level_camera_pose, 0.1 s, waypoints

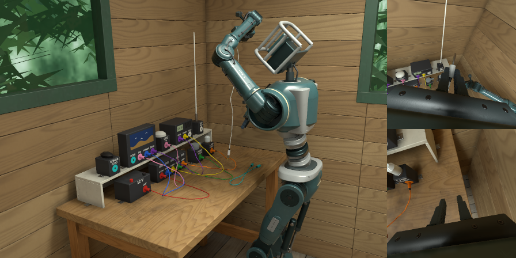R 309 579 2188, -42 87 27, 54 0 84, 27. L 217 46 1920, -38 54 75, 89 0 45, 12. Base. Camera 1559, -1 26 97, 100 3 0
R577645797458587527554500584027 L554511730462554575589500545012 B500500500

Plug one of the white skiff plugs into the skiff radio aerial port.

R577645797458587526554500584027 L554512730462554575589500545000 B500485500
